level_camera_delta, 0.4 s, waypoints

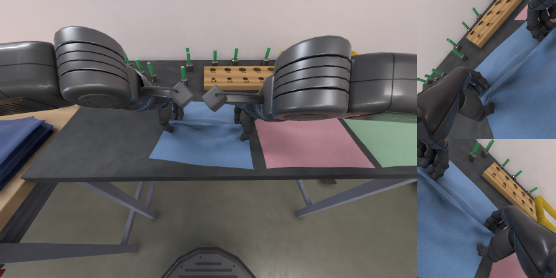R 88 281 247, 0 100 1, -6 -1 100, 38, tips 16 23 123, 21 73 124, 4 79 124, -12 77 122, -27 79 109. L -96 281 269, 0 100 1, -26 1 -96, 33, tips 15 -28 123, 21 -74 125, 5 -78 125, -12 -72 121, -27 -74 109. Base. Head 0 31. Camera 295, 0 79 61, 100 0 0

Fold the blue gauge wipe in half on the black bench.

R500502501501500500513t499488501i500505501m500499501r500502500l500502500 L500502500499500500503t500503501i500499501m500502500r500501500l500502500 B500500500 E500499
